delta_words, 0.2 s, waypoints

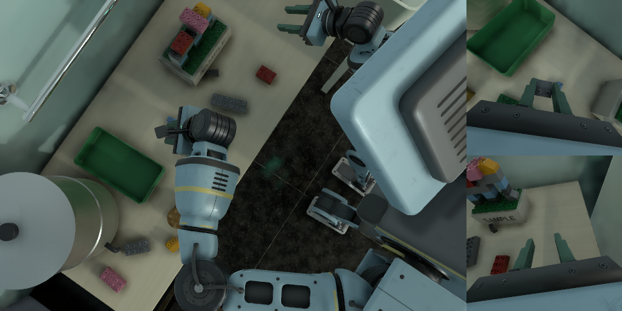R 127 934 439, -74 58 33, 40 0 92, 41. L -167 940 142, -58 81 7, 13 0 99, 30. Base. Camera 1014, -1 100 9, 100 1 0

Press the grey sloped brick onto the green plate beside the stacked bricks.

R right 0 L right 9 up 3 away 2 cw 10 close 30 B500500500
